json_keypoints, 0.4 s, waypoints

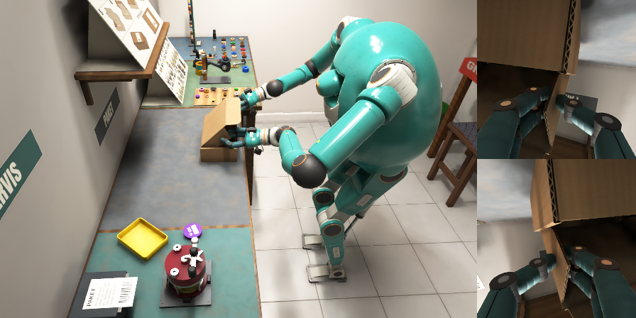R 536 -132 111, 90 36 -23, -35 93 6, 0, tips 0 -7 144, 12 8 146, -12 6 146. L 525 71 104, 95 -22 -23, 20 97 -9, 0, tips 0 6 144, 12 -9 147, -12 -7 146. Base. Camera 448 1083 838, 2 -77 -63, -100 -3 0
{"right": {"points": [427.9, -174.3, 139.4, 540.0, -140.9, 110.7, 532.9, -122.2, 111.9], "thumb": [0.0, -7.4, 144.0], "index": [11.5, 7.6, 146.4], "middle": [-11.5, 6.2, 146.0]}, "left": {"points": [411.6, 97.8, 130.9, 527.5, 81.1, 102.8, 523.4, 61.6, 104.6], "thumb": [0.0, 5.9, 144.3], "index": [11.5, -8.7, 146.9], "middle": [-11.5, -7.4, 146.2]}, "base": [0.0, 0.0, 0.000]}

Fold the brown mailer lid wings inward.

{"right": {"points": [428.3, -173.4, 140.6, 540.4, -139.9, 112.0, 533.4, -121.3, 113.2], "thumb": [0.0, -5.5, 143.1], "index": [11.5, 5.6, 145.4], "middle": [-11.5, 4.7, 145.1]}, "left": {"points": [411.5, 97.6, 128.2, 527.3, 80.2, 100.1, 523.0, 60.7, 101.7], "thumb": [0.0, -13.1, 134.3], "index": [11.5, 11.5, 136.7], "middle": [-11.5, 9.8, 137.3]}, "base": [-0.1, 0.0, 0.000]}
